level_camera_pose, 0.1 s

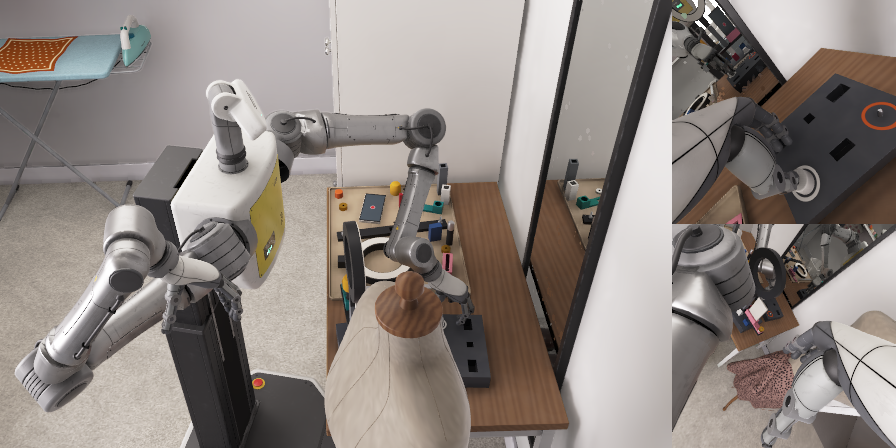R -283 945 845, -8 97 -21, 88 17 45, 104, tips 9 -10 133, 25 112 135, 7 113 135, -11 113 131. L 256 1435 1260, -2 100 0, -98 -2 22, 38, tips 14 -24 133, 26 -77 136, 7 -78 135, -11 -43 71. Base. Camera 1515, -2 65 76, 100 4 0
R429736461492597479588517545104t500500500i500500500m500500500r500500500 L564859565498600500402498522038t500500500i500500500m500500500r500500500 B500500500

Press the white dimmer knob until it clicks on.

R430736461492597479588517545104 L564859565499600500402499522036t500499501
